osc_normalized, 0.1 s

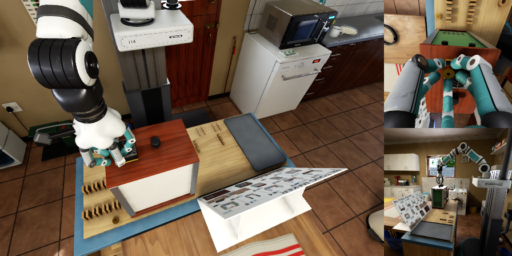R 639 -181 349, -1 0 -100, -64 77 0, 28, tips 0 -22 147, 21 -7 147, 14 18 147, -13 18 147, -21 -7 147. Base. Camera 940 -98 757, -60 25 -76, 35 94 4

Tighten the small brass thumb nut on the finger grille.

[0.000, 0.000, 0.000, 0.000, 0.000, 0.000, 0.77, 0.000, 0.007, 0.000, 0.000, 0.000, 0.000, -0.006, -0.005, 0.000, 0.006, -0.008, 0.000, 0.000, 0.000, 0.000, 0.000, 0.000, 0.000]
